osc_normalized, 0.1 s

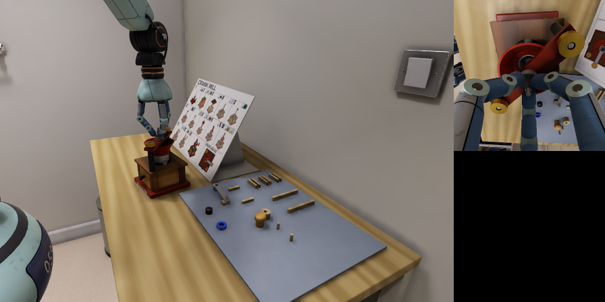R 384 253 174, 1 -7 -100, 92 -38 4, 11, tips 0 -15 147, 10 6 144, -12 6 145. Base. Camera 210 -494 428, 43 81 -39, 89 -46 3

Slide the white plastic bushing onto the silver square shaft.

[0.000, 0.000, 0.009, 0.000, 0.000, 0.000, 0.71, 0.000, 0.000, 0.000, 0.006, 0.004, 0.003, -0.003, 0.006, 0.007, 0.000, 0.000, 0.000]
